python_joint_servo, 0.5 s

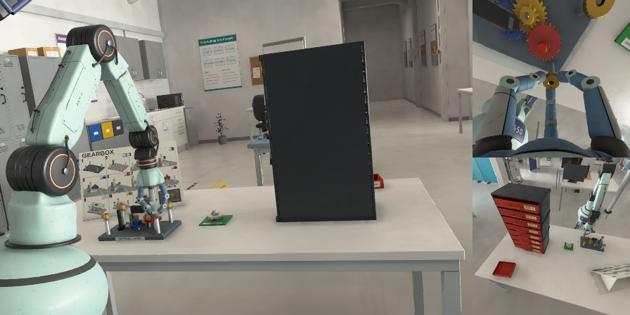R joints -18 22 119 -7 30 94, 374 131 92, 0 -1 -100, 35 -94 1, 21, tips 0 -18 145, 15 9 145, -17 9 146. Torso joints 205. Base. Camera -524 -1008 472, 75 64 -16, 63 -77 -12
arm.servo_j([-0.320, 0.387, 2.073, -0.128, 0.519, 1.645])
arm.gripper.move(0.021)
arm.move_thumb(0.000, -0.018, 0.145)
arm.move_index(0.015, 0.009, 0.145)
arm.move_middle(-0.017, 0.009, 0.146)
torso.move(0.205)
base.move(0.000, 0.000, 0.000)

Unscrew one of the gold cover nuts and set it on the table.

arm.servo_j([-0.318, 0.387, 2.067, -0.123, 0.527, 0.463])
arm.gripper.move(0.006)
arm.move_thumb(0.000, -0.005, 0.139)
arm.move_index(-0.001, -0.001, 0.136)
arm.move_middle(0.001, 0.001, 0.136)
